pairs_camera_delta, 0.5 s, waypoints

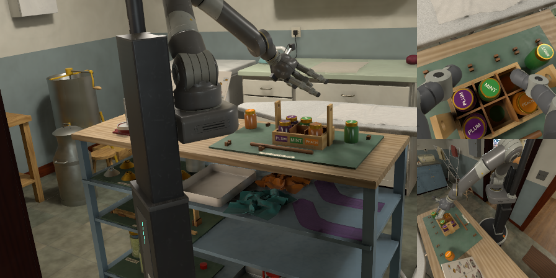R 374 -215 1878, 67 51 54, 51 21 -83, 61, tips 0 -44 176, 30 124 157, 0 41 178, -30 126 156. Base. Camera 645, -8 -95 -31

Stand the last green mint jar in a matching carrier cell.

position x=+103 y=+5 z=-64 rotation rx=-2.6 ry=-32.1 rz=-10.4 grip=+1 thumb thumb_x=+0 thumb_y=+0 thumb_z=+0 index index_x=+0 index_y=+0 index_z=+1 middle middle_x=+0 middle_y=+0 middle_z=+0 ring ring_x=+0 ring_y=-1 ring_z=+0 | base forward=+0 left=+0 turn_left=+0.0
